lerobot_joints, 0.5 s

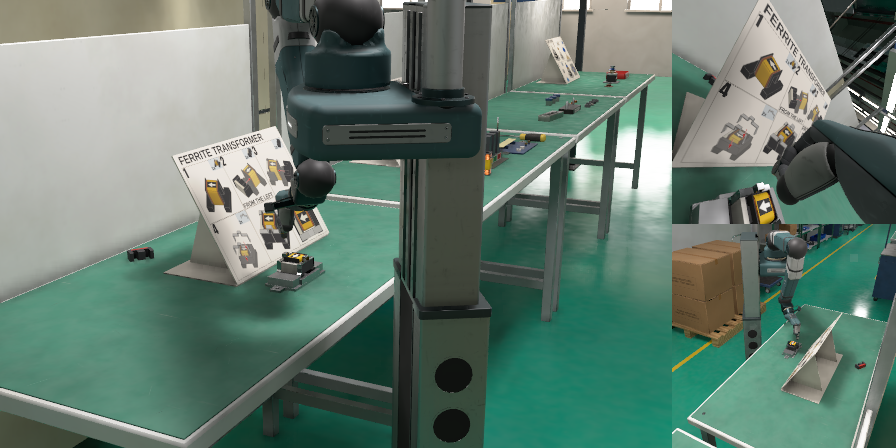R joints 77 79 132 -87 -1, 153 -351 99, 6 -32 -95, 22 -92 33, 0, tips 29 52 84, 17 54 126, 6 44 79. Torso joints 871. Base. Camera 199 1345 608, -9 -96 -28, -100 9 0
{"j1.pos": 77.5, "j2.pos": 79.0, "j3.pos": 132.3, "j4.pos": -87.4, "j5.pos": -0.9, "grip.pos": 0, "thumb_x.pos": 28.8, "thumb_y.pos": 51.8, "thumb_z.pos": 83.8, "index_x.pos": 16.8, "index_y.pos": 54.0, "index_z.pos": 126.3, "middle_x.pos": 5.9, "middle_y.pos": 44.1, "middle_z.pos": 78.9, "t1.pos": 871.2, "forward.pos": 0.0, "left.pos": 0.0, "turn_left.pos": 0.0}

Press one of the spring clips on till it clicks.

{"j1.pos": 77.3, "j2.pos": 79.5, "j3.pos": 131.7, "j4.pos": -87.1, "j5.pos": -1.5, "grip.pos": 0, "thumb_x.pos": 21.6, "thumb_y.pos": 45.1, "thumb_z.pos": 80.9, "index_x.pos": 16.9, "index_y.pos": 48.8, "index_z.pos": 125.0, "middle_x.pos": 5.8, "middle_y.pos": 43.5, "middle_z.pos": 74.9, "t1.pos": 871.2, "forward.pos": 0.3, "left.pos": 0.0, "turn_left.pos": 0.0}
